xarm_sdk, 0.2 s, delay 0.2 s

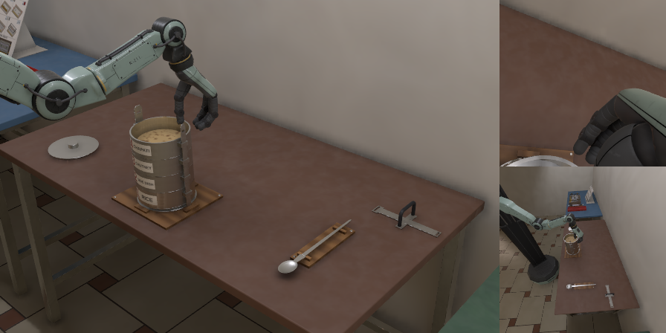R 575 469 238, -29 -16 -94, 85 40 -33, 28, tips 19 32 149, 27 80 150, 5 80 150, -17 80 146. Base. Camera 903 -1129 999, -9 87 -49, 100 9 -2
arm.set_servo_cartesian([575.5, 468.8, 238.4, -160.9, 1.0, 115.7])
arm.set_gripper_position(208)
arm.move_thumb(19.3, 32.4, 148.5)
arm.move_index(26.9, 79.7, 149.9)
arm.move_middle(4.8, 79.6, 149.9)
arm.move_ring(-16.5, 80.5, 145.6)
base.move(0.0, 0.0, 0.0)

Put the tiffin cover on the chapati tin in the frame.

arm.set_servo_cartesian([575.2, 468.1, 266.1, -161.0, 0.3, 116.2])
arm.set_gripper_position(223)
arm.move_thumb(19.4, 31.0, 148.6)
arm.move_index(26.9, 80.7, 149.9)
arm.move_middle(4.8, 80.4, 150.0)
arm.move_ring(-16.5, 81.5, 145.6)
base.move(-0.1, 0.0, 0.0)
